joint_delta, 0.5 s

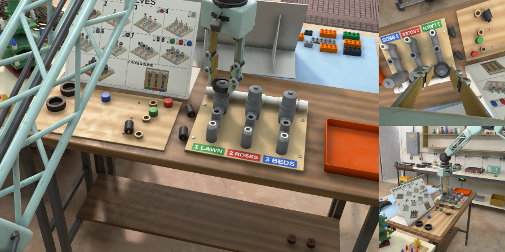R joints 35 54 78 0 47 -167, 790 -535 923, 0 0 -100, 75 67 0, 53. Torso joints 177. Base. Camera -273 -190 1662, 75 -18 -63, -21 -98 3

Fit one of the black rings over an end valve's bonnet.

R500507502500490500495 B500500500
